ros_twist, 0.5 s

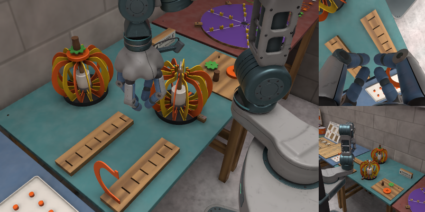R 460 16 236, -1 1 -100, 12 99 1, 19, tips 0 -19 158, 18 0 157, 0 19 157, -19 0 157. Base. Camera 249 542 748, 22 -70 -69, -95 -30 1

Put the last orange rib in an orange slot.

twist: {linear: {x: 0.061, y: 0.226, z: -0.025}, angular: {x: 0.11, y: 0.15, z: 0.78}}
gripper: {position: 0.019}
thumb: {thumb_x: 0.000, thumb_y: 0.000, thumb_z: 0.000}
index: {index_x: 0.000, index_y: 0.000, index_z: 0.000}
middle: {middle_x: 0.000, middle_y: 0.000, middle_z: 0.000}
ring: {ring_x: 0.000, ring_y: 0.000, ring_z: 0.000}
cmd_vel: {linear: {x: 0.000, y: 0.000}, angular: {z: 0.000}}
